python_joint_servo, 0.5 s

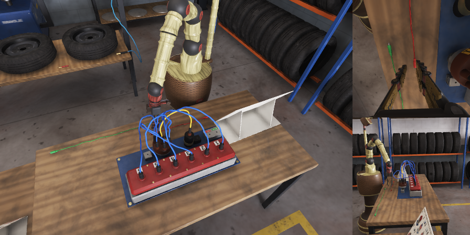R joints 53 9 44 91 -7 32 50, 339 -437 79, -1 -9 -100, 99 -13 0, 28. Torso joints 222. Base. Camera 1116 -700 1059, -58 31 -75, 46 89 1
arm.servo_j([0.924, 0.161, 0.769, 1.589, -0.117, 0.561, 0.873])
arm.gripper.move(0.028)
torso.move(0.222)
base.move(0.000, 0.000, 0.000)

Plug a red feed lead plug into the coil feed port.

arm.servo_j([0.916, 0.241, 0.795, 1.540, -0.133, 0.502, 0.895])
